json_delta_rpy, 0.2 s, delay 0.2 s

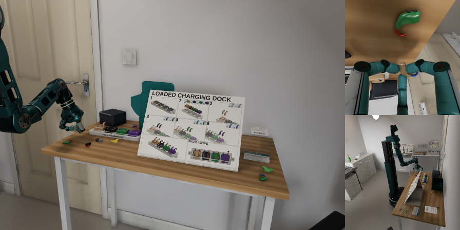R 486 44 44, 45 24 -86, 21 91 37, 14, tips 0 -16 135, 14 8 136, -13 7 136. Base. Camera -416 -767 446, 91 31 -27, 33 -94 3

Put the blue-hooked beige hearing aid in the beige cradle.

{"arm": {"position": {"x": -9.3, "y": 0.0, "z": 4.6}, "rotation": {"roll": 7.8, "pitch": -2.1, "yaw": -13.0}, "grip": 0.00}}
